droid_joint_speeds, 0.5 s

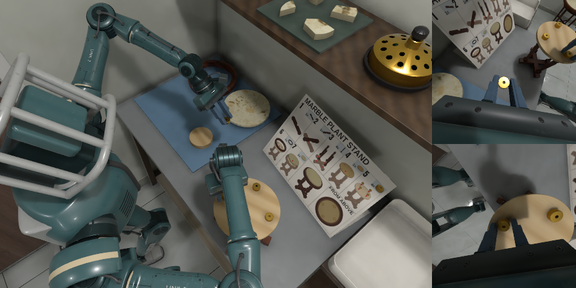R joints 99 29 -89 109 -81 93 -11, 397 -72 229, -1 -1 -100, 100 2 -1, 31. L joints 139 55 -141 115 123 -33 161, 483 177 270, 38 -54 -75, -82 -57 -1, 22. Torso joints 401. Base. Camera 257 -426 1073, 17 53 -83, 95 -31 -1

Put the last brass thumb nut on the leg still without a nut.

[-0.10, 0.00, 0.11, 0.01, -0.07, 0.07, -2.23, 0.72, -0.01, 0.00, -0.01, 0.00, -0.01, 0.01, 0.00, 1.00, 0.005, 0.000, 0.000, 0.000]
